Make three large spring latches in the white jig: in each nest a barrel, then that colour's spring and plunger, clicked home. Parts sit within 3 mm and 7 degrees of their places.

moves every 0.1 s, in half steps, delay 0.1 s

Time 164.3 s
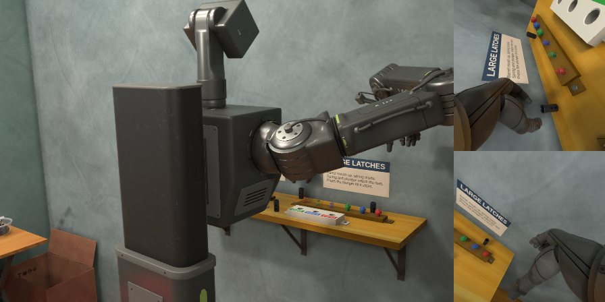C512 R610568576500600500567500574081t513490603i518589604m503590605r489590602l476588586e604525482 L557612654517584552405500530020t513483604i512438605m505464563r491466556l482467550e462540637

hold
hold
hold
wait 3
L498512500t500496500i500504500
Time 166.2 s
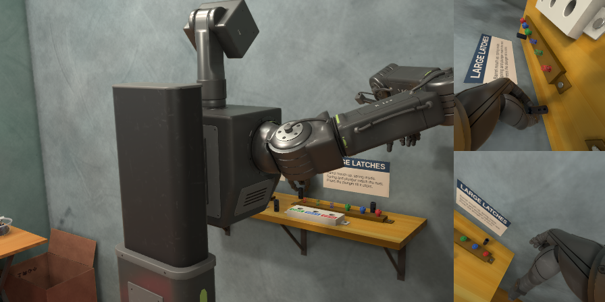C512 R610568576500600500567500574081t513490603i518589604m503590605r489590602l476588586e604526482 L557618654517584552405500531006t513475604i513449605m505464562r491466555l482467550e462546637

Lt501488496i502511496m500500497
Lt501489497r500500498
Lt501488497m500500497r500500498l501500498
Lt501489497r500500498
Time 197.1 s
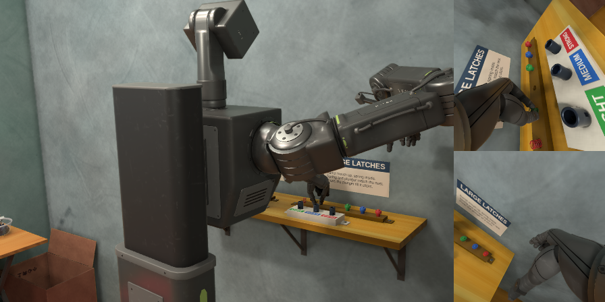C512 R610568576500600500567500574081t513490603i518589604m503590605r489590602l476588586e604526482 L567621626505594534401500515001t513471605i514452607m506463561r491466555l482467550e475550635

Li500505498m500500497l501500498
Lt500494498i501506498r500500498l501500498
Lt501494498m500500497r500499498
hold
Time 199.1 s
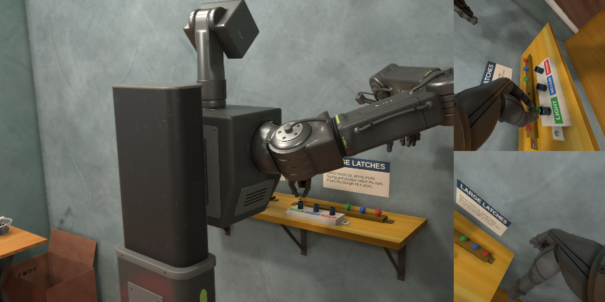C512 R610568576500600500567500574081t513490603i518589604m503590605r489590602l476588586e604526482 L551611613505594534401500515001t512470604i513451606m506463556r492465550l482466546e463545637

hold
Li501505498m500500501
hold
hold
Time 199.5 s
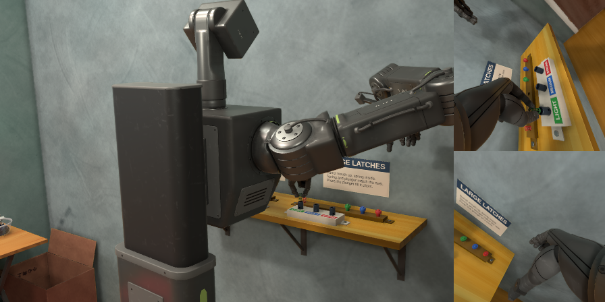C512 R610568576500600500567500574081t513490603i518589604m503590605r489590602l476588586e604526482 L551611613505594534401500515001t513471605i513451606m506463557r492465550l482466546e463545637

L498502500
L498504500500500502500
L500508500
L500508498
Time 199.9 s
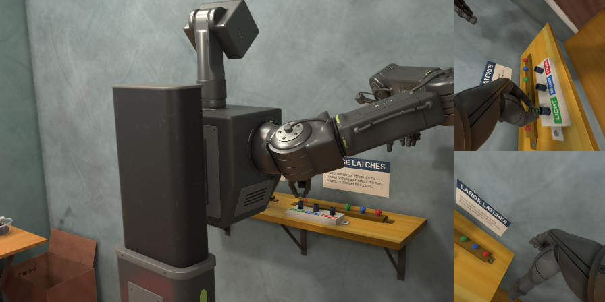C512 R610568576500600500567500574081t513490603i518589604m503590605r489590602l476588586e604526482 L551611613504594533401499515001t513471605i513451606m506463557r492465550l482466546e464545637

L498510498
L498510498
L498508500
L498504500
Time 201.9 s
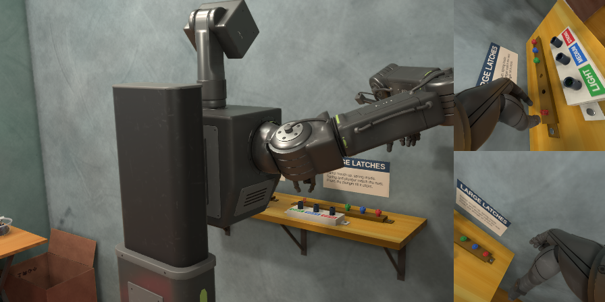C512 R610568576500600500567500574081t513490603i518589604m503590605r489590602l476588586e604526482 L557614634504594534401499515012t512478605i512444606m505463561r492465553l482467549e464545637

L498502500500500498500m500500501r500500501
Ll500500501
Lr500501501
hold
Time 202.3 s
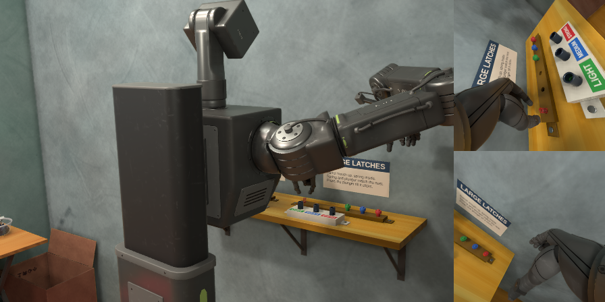C512 R610568576500600500567500574081t513490603i518589604m503590605r489590602l476588586e604526482 L557614634505594534401500515012t512478605i512443606m505463562r492466555l482468550e464545637

hold
L498510498
L498522498
L498530498
L498530498
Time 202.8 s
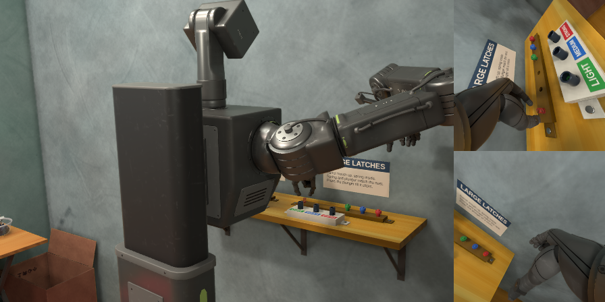C512 R610568576500600500567500574081t513490603i518589604m503590605r489590602l476588586e604526482 L557618634505594534401500515012t512478605i512443606m505463562r492466555l482468550e464547637

L498522500
L498514500
hold
hold
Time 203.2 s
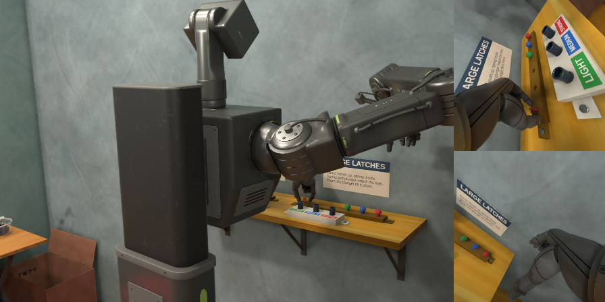C512 R610568576500600500567500574081t513490603i518589604m503590605r489590602l476588586e604526482 L557621634505594534401500515012t512478605i512443606m505463562r492466555l482468550e465549637

hold
Lt500496500i500505500
Lt500494500i501507500
Lt500494500i501507500
Lt500494500i501507500
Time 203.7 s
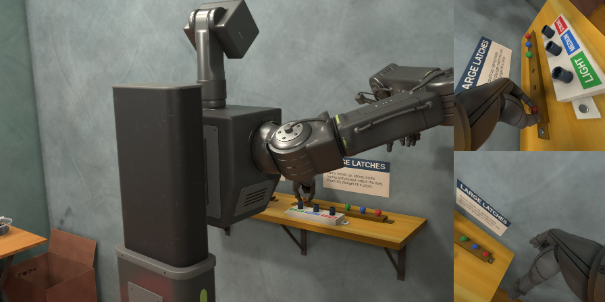C512 R610568576500600500567500574081t513490603i518589604m503590605r489590602l476588586e604526482 L557621634505594534401500515004t512473605i513449606m505463562r492466555l482468550e465549637

Lt500494500i501507500
Lt500497499i500505499
Lt501494498i501507497l500500499
Lt501493497i501508496m500500497r500500498l500500498
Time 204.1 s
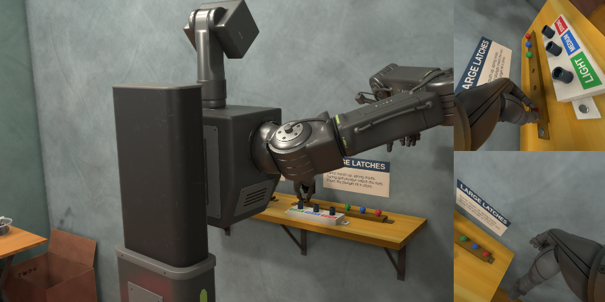C512 R610568576500600500567500574081t513490603i518589604m503590605r489590602l476588586e604526482 L557621634505594534401500515001t512471605i513452606m505463562r492466555l482468550e465549637

Li501507497l501500498
Lr500500497l501500498
Lm500500497l501500498
hold
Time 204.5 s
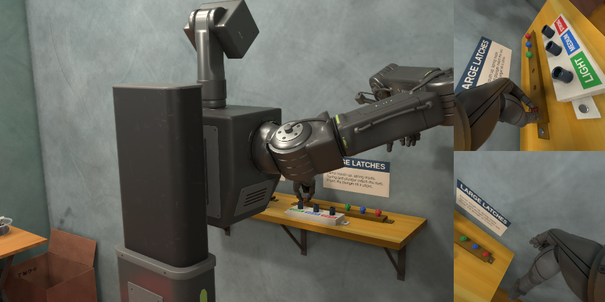C512 R610568576500600500567500574081t513490603i518589604m503590605r489590602l476588586e604526482 L557621634505594534401500515001t513471604i513452606m505463559r492466552l483467547e465549637

Lm500500497r500500498l500499498
hold
L498496498
L498488498
L500474496r500499499l500499499
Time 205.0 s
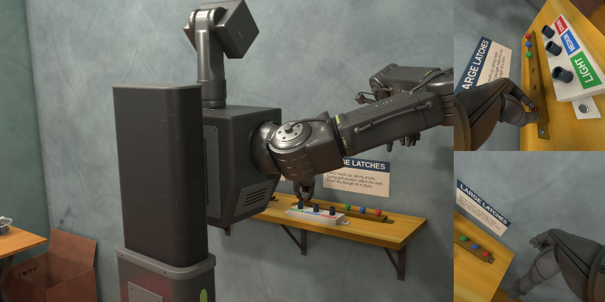C512 R610568576500600500567500574081t513490603i518589604m503590605r489590602l476588586e604526482 L557620634505594534401500515001t513471604i513452606m505463556r492466551l482467546e464549637

L506452483
L514436461e515462496
L528436427e535464492
L539450398e560476486
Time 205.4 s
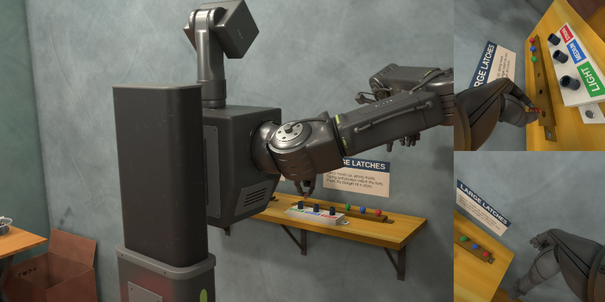C512 R610568576500600500567500574081t513490603i518589604m503590605r489590602l476588586e604526482 L559611628505594534401500515001t513471604i513452606m505463556r492465550l482466545e466544636

L547468376e579486480
L550484371e591500473
L545498380e588506471
L539506394e582512468
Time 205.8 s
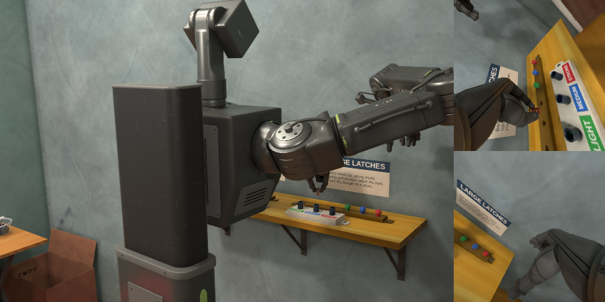C512 R610568576500600500567500574081t513490603i518589604m503590605r489590602l476588586e604526482 L567607610505594534401500515001t513471604i513452606m505463556r492465550l482466545e481543632

L526514424
L515516451
L506512477
hold
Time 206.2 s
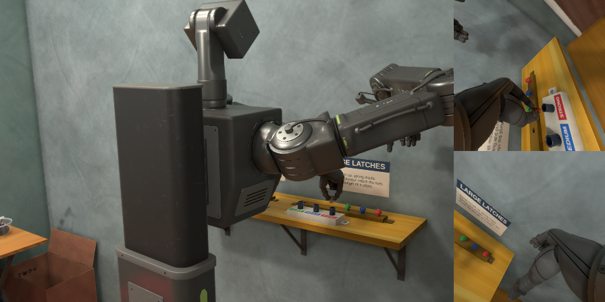C512 R610568575500600500567500574081t513490603i518589604m503590605r489590602l476588586e604526482 L572610597505594534401500515001t513471604i513452606m505463556r492465550l482466545e489545629

hold
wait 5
L496500500
L496504500500498498500
L494508501
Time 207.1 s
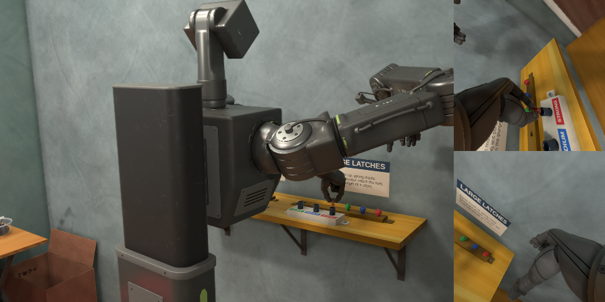C512 R610568575500600500567500574081t513490603i518589604m503590605r489590602l476588586e604526482 L572610596505594534401500515001t513471604i513452606m505463556r492465550l482466545e489546629

L494510501
L496510502502500500500
L498510500
L498510500
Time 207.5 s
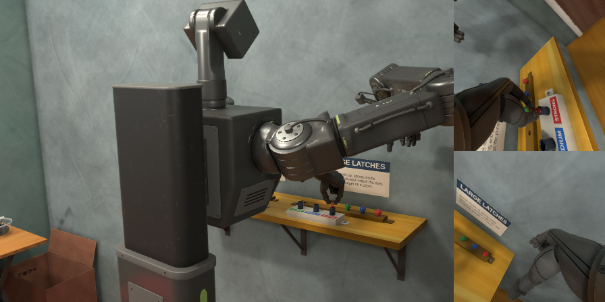C512 R610568576500600500567500574081t513490603i518589604m503590605r489590602l476588586e604526482 L572612597505594534401500514001t513471604i513452606m505463556r492465550l482466545e489547629

L498508500
hold
hold
hold
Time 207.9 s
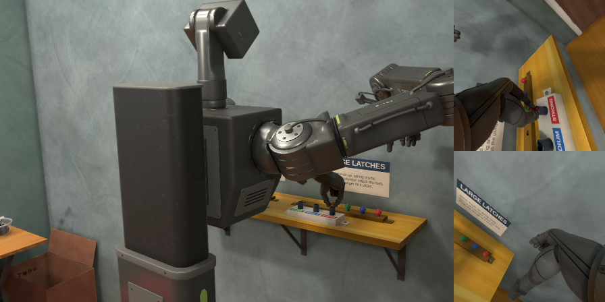C512 R610568576500600500567500574081t513490603i518589604m503590605r489590602l476588586e604526482 L572613597505594535401500514001t513471604i513452606m505463556r492465550l482466545e490548629

Lt501495499i501505499
L496496500t500498500i500502500
Lt500501500i500499500
L498494500t500501500
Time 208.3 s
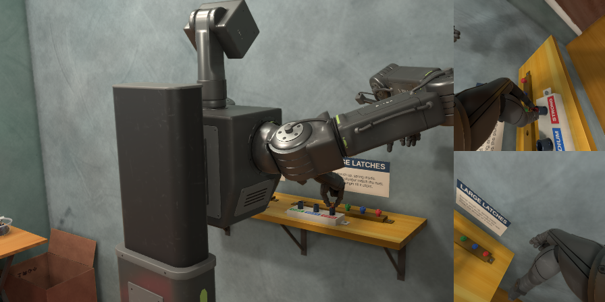C512 R610568576500600500567500574081t513490603i518589604m503590605r489590602l476588586e604526482 L572613597505594535401500514002t513472605i513451606m505463556r492465550l482466545e489548629

L504488498t500502499i500498499
L514480497t500502500i500498500
L542476498504504498500t500506500i499493500m500500501r500500501l500500501
L573478498508508497500t500511500i499489500m500500502r500500502l500501502e550486469
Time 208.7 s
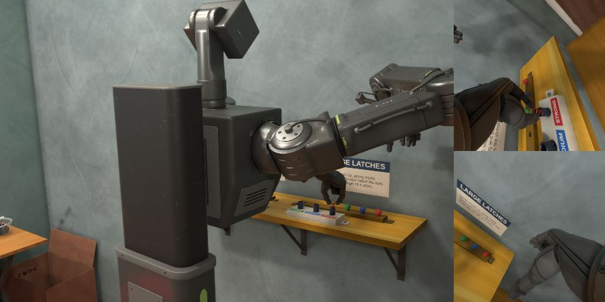C512 R610568576500600500567500574081t513490603i518589604m503590605r489590602l476588586e604526482 L576610597506593536401500515009t512476605i513447606m505463556r492465550l482466545e491546628

L603486495515512496500t500509500i499489500l500501503e574496451
L617496494519516494500m500500502l500501503e585504439
L617506492523518494500i500497500m500500502r500500502l500501502
L603516493523518492500l500501502
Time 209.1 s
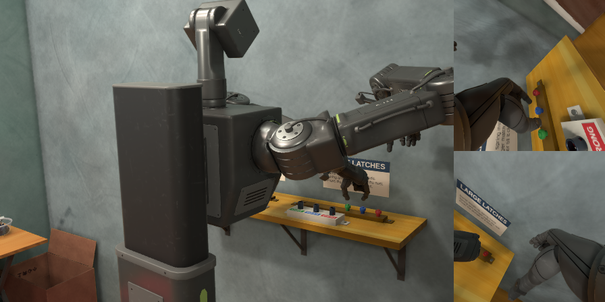C512 R610568575500600500567500574081t513490603i518589604m503590605r489590602l476588586e604525482 L594610596510589543403500523020t512483604i512438606m505463559r492465552l482467548e504546618

L575520494521516494500m500500502l500500501
L545522497515514494500m500500502r499500502l500500501
L518516500511508495500e513524487
L504506500504504496500m500500502e504516496
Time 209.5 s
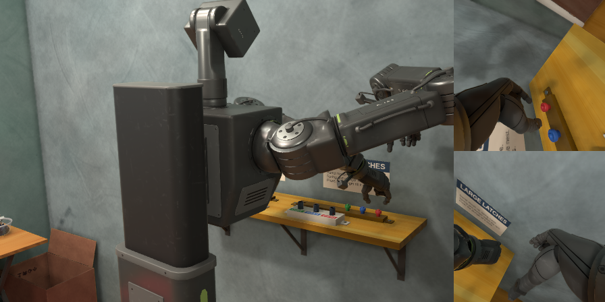C512 R610568575500600500567500574081t513490603i518589604m503590605r489590602l476588586e604525483 L604613596517584551405500531021t512484605i513437606m505463561r491466554l482467550e511550612

hold
L498498500r500501501
hold
hold
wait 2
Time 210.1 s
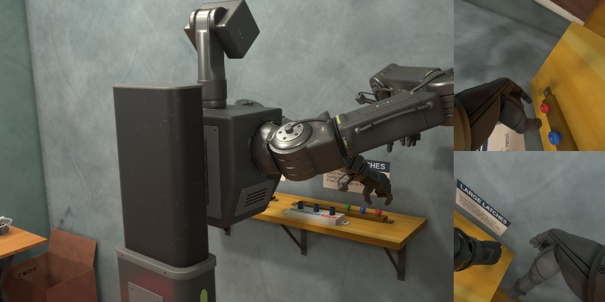C512 R610568575500600500567500574081t513490603i518589604m503590605r489590602l476588586e604526482 L605613596517584551405500531021t512484605i513437606m505463562r491467556l482467550e511551612

hold
L496498502
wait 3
L498510498t500497500i500504500
L498522496t500495500i500506500e502528496
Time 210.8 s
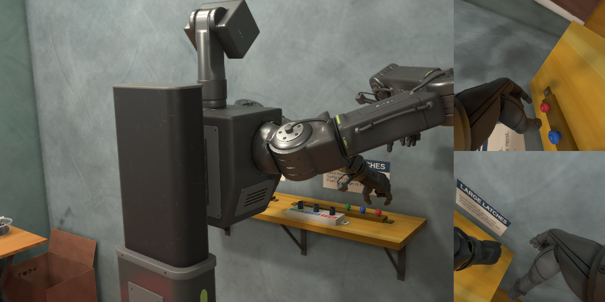C512 R610568575500600500567500574081t513490603i518589604m503590605r489590602l476588586e604526482 L604614596517584551405500531020t512483605i513438606m505463562r491467556l482467550e511551612

L498532496t500495500i500506500e505542494
L498530498t500495500i500506500e498542498
L498522500t500496500i500506500e498530498
L498514500t500496500i500507500
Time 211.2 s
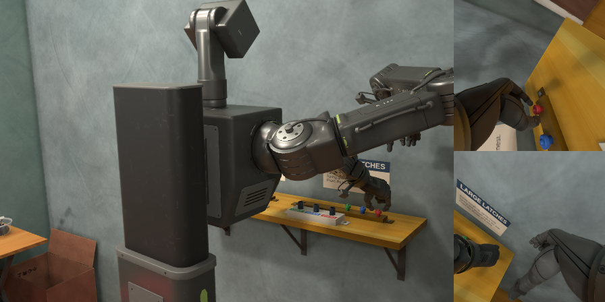C512 R610568576500600500567500574081t513490603i518589604m503590605r489590602l476588586e604525482 L605619595517584551405500531010t512477605i513445606m505463562r491467556l482467550e511557612

Lt500496500i501507500
Lt500495500i500502500
Lt501497499i501506498
Lt501493497i502510496m500500498r500499498l501500499
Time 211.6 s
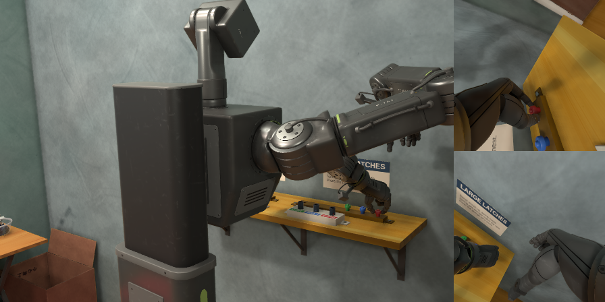C512 R610568575500600500567500574081t513490603i518589604m503590605r489590602l476588586e604525482 L605620595517584551405500531007t512475605i513448606m505463562r491467556l482467550e511558611

Lt501489496i502515495m500500497r500500497l501500498
Lt501488496i502513495
Lm500500497r500500498l501500498
Lm499502499r500500498
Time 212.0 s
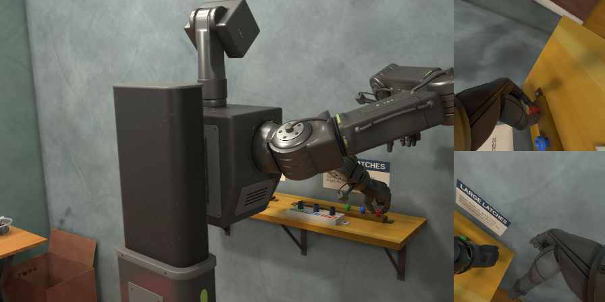C512 R610568575500600500567500574081t513490603i518589604m503590605r489590602l476588586e604525482 L605620595517584551405500531006t513475604i513450605m505463559r491466553l482467548e511558611

Li502512496m500500503
Lm500500503
Lm500500503
Lm500499503
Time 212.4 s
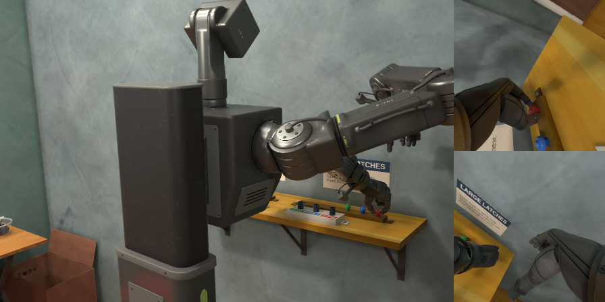C512 R610568575500600500567500574081t513490603i518589604m503590605r489590602l476588586e604525482 L605620595517584551405500531005t513474604i513449606m505464562r492467552l483467547e511558611

hold
Lm500500502
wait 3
L496488500m500502504
L494476499
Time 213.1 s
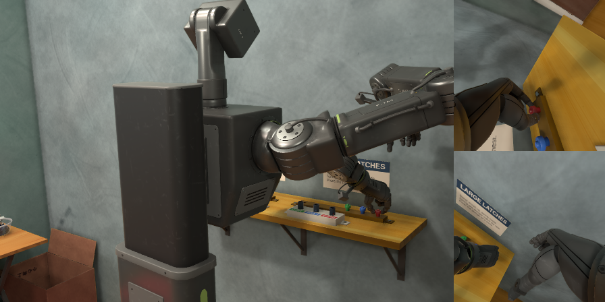C512 R610568575500600500567500574081t513490603i518589604m503590605r489590602l476588586e604525482 L605620595517584551405500531005t513474604i513449606m505463564r492467552l483467547e511558612

L486454501
L470438501m500501504
L439436502m500501504
L409446502m500501504
